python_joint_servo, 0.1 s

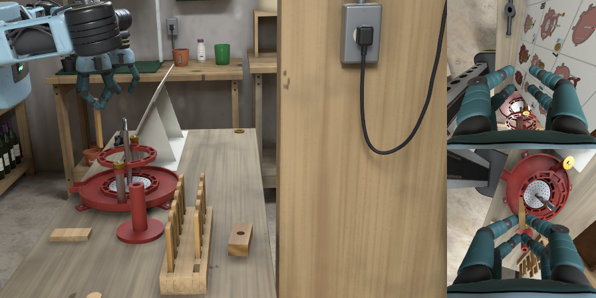R joints 99 27 -88 128 99 -90 83, 298 -31 278, 0 0 -100, 95 31 0, 4, tips 18 -10 131, 19 11 131, -19 4 131, -19 -6 130. L joints 119 88 -120 128 90 -89 -141, 362 339 230, 0 0 -100, 100 -1 0, 21, tips 18 19 131, 19 -18 131, -19 -19 131, -19 19 131. Torso joints 747. Base. Camera 387 -1365 596, 16 93 -33, 98 -18 -3
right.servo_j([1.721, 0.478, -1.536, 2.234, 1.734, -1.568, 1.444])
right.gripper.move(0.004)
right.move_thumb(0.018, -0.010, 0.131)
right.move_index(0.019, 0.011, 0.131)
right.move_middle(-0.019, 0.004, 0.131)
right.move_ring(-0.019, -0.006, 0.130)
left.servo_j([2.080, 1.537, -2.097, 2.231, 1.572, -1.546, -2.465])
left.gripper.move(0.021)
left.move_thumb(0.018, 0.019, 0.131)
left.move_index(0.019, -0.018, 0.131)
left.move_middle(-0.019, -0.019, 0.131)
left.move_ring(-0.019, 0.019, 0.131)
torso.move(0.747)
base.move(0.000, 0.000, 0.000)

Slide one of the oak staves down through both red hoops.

right.servo_j([1.689, 0.495, -1.584, 2.275, 1.647, -1.528, 1.474])
right.gripper.move(0.000)
right.move_thumb(0.018, 0.003, 0.125)
right.move_index(0.019, -0.009, 0.120)
right.move_middle(-0.019, -0.015, 0.119)
right.move_ring(-0.019, 0.012, 0.120)
left.gripper.move(0.022)
left.move_index(0.019, -0.019, 0.131)
left.move_ring(-0.019, 0.020, 0.131)
